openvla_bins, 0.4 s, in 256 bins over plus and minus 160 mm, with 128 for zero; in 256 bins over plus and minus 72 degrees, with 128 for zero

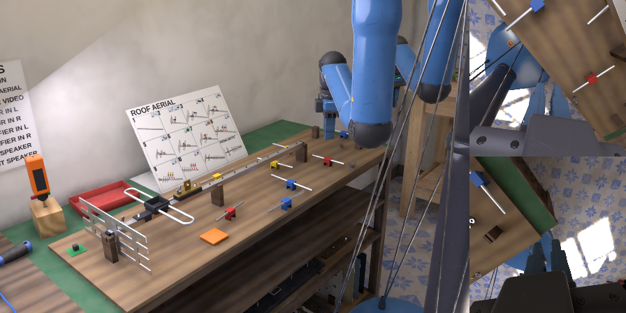R 605 -202 1715, 4 92 38, 93 -17 31, 13. L 296 -71 1395, 4 90 44, 3 -44 90, 12. Base. Camera 666, -4 -92 -38

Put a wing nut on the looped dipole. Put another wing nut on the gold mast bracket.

128 128 128 128 128 128 36 128 128 128 128 128 128 33 127 68 128
